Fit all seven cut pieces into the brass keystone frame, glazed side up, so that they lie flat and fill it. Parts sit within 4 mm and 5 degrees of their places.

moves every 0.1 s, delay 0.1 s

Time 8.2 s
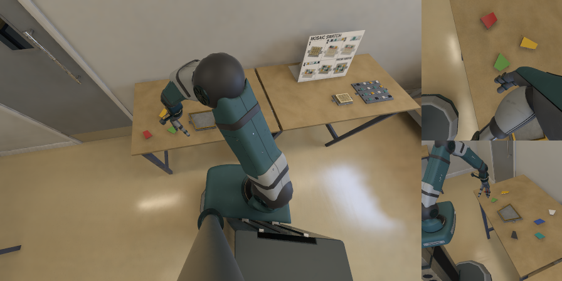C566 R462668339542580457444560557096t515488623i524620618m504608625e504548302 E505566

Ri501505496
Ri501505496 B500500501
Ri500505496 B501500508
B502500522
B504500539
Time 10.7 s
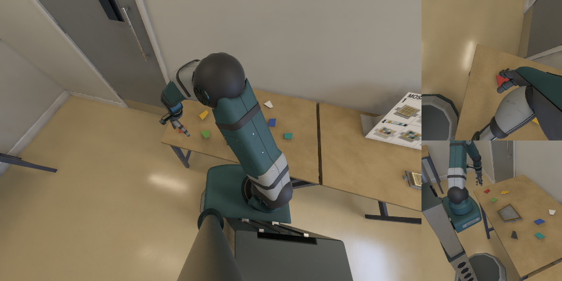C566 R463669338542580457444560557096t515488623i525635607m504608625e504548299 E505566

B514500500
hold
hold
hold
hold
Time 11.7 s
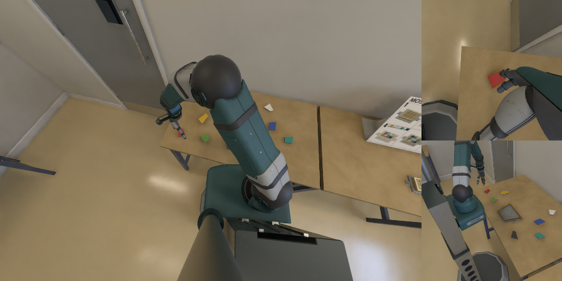C566 R458671337530580448460560569096t515488623i525635606m504608625e502549302 E505566

R479514498500538500500
R478515500500539500500
R478514503501539501500
R479514505501538501500
R481513506500536500500
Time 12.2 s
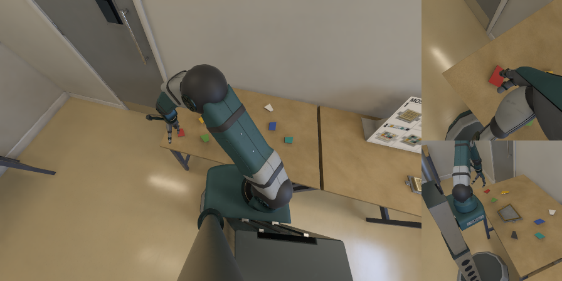C566 R446679337490580441513560579096t515488623i525635606m504608625e497555304 E505566

R485510506500528500500
R490507504500518500500
R495503502500509501500
hold
hold
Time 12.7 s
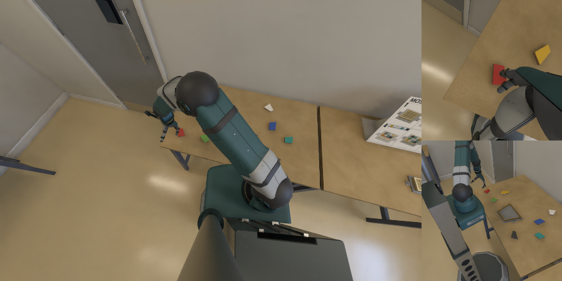C566 R439683339469580448541560569096t515488623i525635606m504608625e493559305 E505566

R501500500500500500500
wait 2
R496505502
R491512505500499500500
R488520507
R487525508500499500500
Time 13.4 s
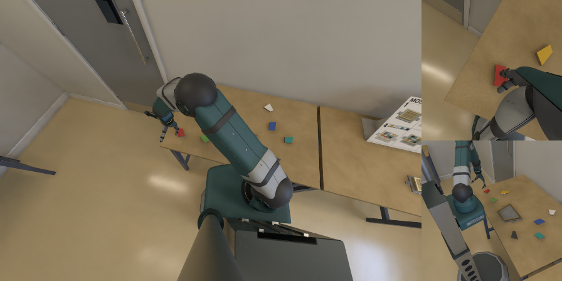C566 R437685340470580448540560569096t515488623i525635606m504608625e491562306 E505566

R492522505
R497516502
R499508500
hold
hold
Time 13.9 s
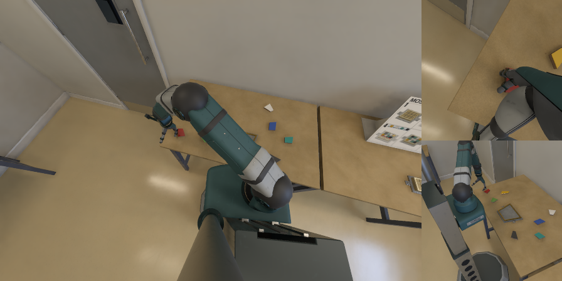C566 R434694342470580448540560569096t515488623i525635606m504608625e487571309 E505566

hold
R501500500
R501502500
R500504500
R500505500
R500505500
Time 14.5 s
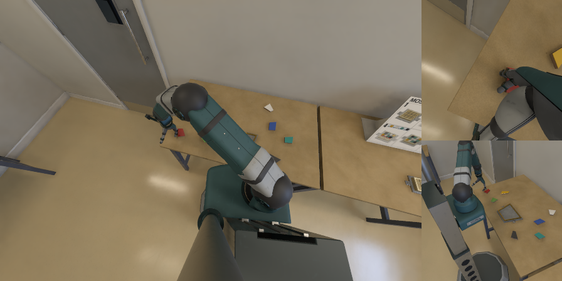C566 R434695342470580448540560569096t515488623i525635606m504608625e487571309 E505566

R500504500
R500504500
R500505500
R501505500
R500499499i500505495
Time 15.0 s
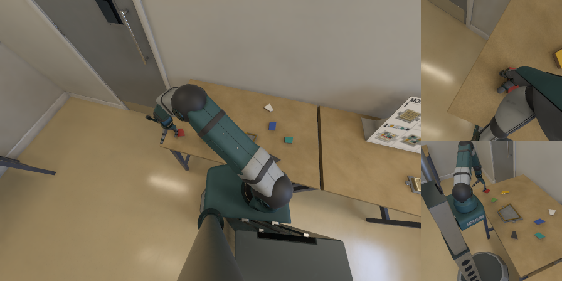C566 R433697343470580448540560569096t515488623i525635606m504608625e486573310 E505566

Rm501503499
Rm501503499
Ri500499500m500501500
Ri500497503
Ri500496504m499499501
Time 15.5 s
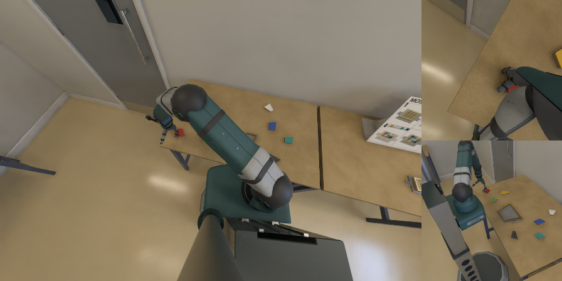C566 R433697342470580448540560569096t515488623i525639602m505609625e486573309 E505566

R501500500500499500500m499498501
R502499500i500498502m499497501
R505498499500498500500
R512498499500495500500m500500499
R519498498500490500500
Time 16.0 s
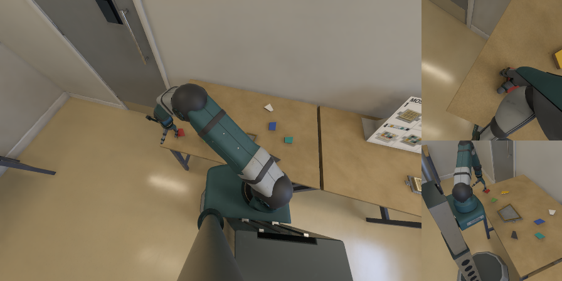C566 R434697342471580447539560570096t515488623i525635606m503607626e487572309 E505566

R526499498500483500500m501502499
R530500497500479500500
R529500499500479500500m500502500
R525500500500482500500
R518499501500487500500
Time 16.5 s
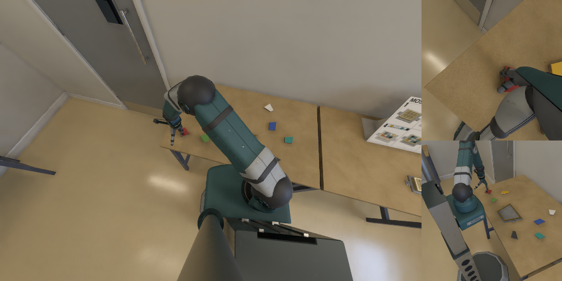C566 R448696341487580441516560578096t515488623i525635606m504608625e492567311 E505566

R511497501500492500500
R505493501
R502488503499503499500
R501484511499512500500
R503483520500522500500m500499500
